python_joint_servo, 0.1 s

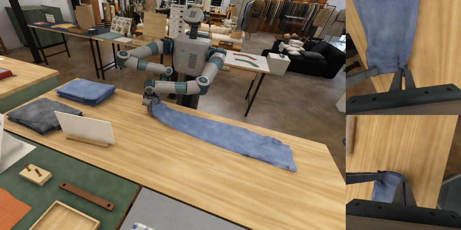R joints 87 26 -106 140 -125 101 22, 473 -128 876, 44 -15 -89, -90 -8 -43, 5. L joints 78 0 -83 67 -85 90 -25, 589 -129 867, -28 -15 -95, 96 -4 -28, 9. Torso joints 684. Base. Camera 1506 341 1617, -76 -24 -61, -35 93 8
right.servo_j([1.511, 0.459, -1.848, 2.441, -2.189, 1.760, 0.385])
right.gripper.move(0.005)
left.servo_j([1.365, -0.005, -1.455, 1.162, -1.488, 1.571, -0.436])
left.gripper.move(0.009)
torso.move(0.684)
base.move(0.000, 0.000, 0.000)

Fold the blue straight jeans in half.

right.servo_j([1.614, 0.323, -1.872, 2.367, -1.982, 1.814, 0.408])
left.servo_j([1.345, 0.074, -1.376, 1.220, -1.422, 1.544, -0.493])
left.gripper.move(0.006)
